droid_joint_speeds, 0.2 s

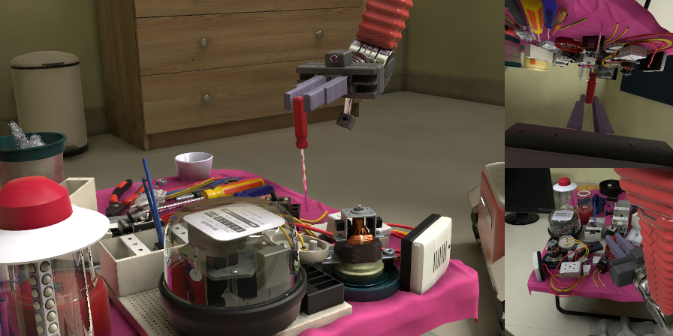R joints -9 115 47 113 78 17, 598 337 165, 28 96 -7, -96 28 1, 18. Camera 461 1158 307, 24 -93 -27, -97 -24 -3

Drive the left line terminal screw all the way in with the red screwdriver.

[0.09, -0.07, 0.17, -0.08, 0.02, -0.08, 0.88]
